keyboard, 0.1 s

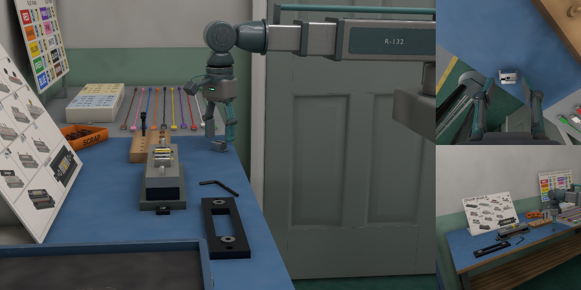R 4 326 1341, 0 100 0, -75 0 66, 50. Base. Camera 1217, 0 25 97, 100 0 0

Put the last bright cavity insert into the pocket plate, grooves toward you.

> f3
